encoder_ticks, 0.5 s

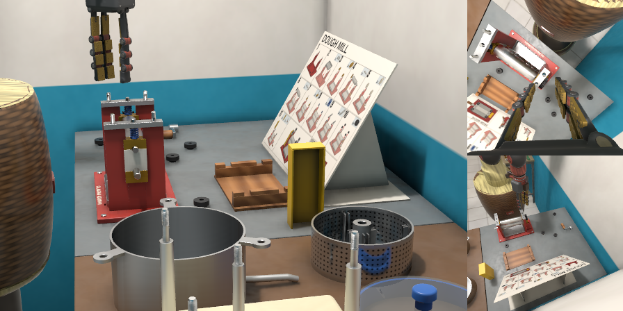R joints -15 -18 38 125 -1 35 -18, 340 79 232, 0 -1 -100, -56 83 -1, 46. Torso joints 266. Camera 126 -1412 523, 28 91 -30, 95 -30 -1
1878,1842,2486,3465,2032,2447,1843,46,266

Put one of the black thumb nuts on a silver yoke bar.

1683,1946,2522,3385,2057,2384,1677,46,262
